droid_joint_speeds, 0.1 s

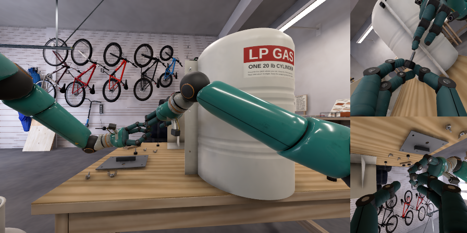R joints 92 16 -42 99 25 -65 -60, 586 215 811, 58 68 -45, -76 65 1, 32, tips 0 -24 145, 12 24 146, -12 24 146. L joints 104 78 -113 69 -130 -82 -94, 619 273 782, 32 -92 21, -61 -38 -69, 3, tips 0 16 145, 12 -15 146, -12 6 141. Torso joints 249. Base. Head 16 0. Camera 170 24 846, 96 27 0, 27 -96 0

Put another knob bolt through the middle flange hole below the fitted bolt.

[0.00, 0.00, 0.00, 0.00, 0.00, 0.00, 0.00, 0.75, 0.000, 0.000, 0.000, 0.000, 0.000, 0.000, 0.000, 0.000, 0.000, -0.14, -0.10, 0.05, -0.56, -0.01, -0.34, 0.29, 1.00, 0.000, 0.000, 0.000, 0.000, 0.000, 0.000, 0.000, 0.000, 0.000, 0.000, 0.000, 0.000, 0.00, 0.00, 0.00]
